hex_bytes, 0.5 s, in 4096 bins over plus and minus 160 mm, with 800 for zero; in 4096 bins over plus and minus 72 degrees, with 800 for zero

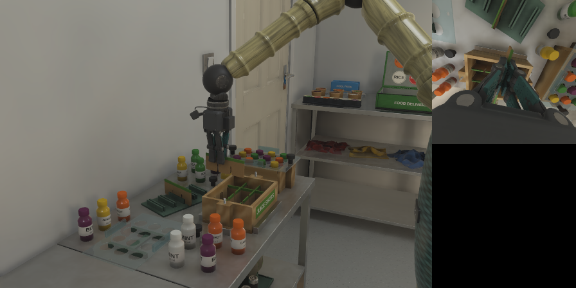R 1 416 1189, -1 100 0, 56 1 83, 2. Base. Camera 1399, 0 30 95, 100 1 0

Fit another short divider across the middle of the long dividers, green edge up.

5577C695C80080176FFFE800800800
